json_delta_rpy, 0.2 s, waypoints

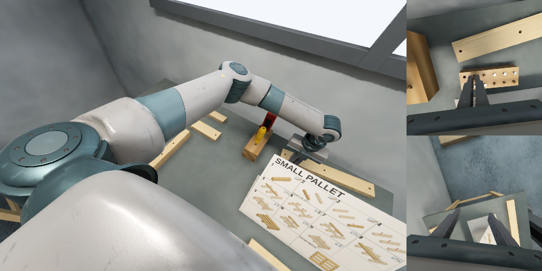R 424 -543 278, 0 0 -100, -91 40 0, 76. L 599 -80 73, 0 0 -100, 0 -100 0, 6. Base. Head 37 54. Camera 114 41 726, 47 36 -81, 61 -80 0

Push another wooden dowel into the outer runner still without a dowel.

{"right": {"position": {"x": -0.3, "y": 0.0, "z": 0.1}}, "left": {"position": {"x": -5.0, "y": 7.0, "z": 51.0}, "rotation": {"roll": 0.0, "pitch": 0.1, "yaw": 0.1}, "grip": 0.00}, "base": {"forward": 0.1, "left": -0.1, "turn_left": 0.0}}
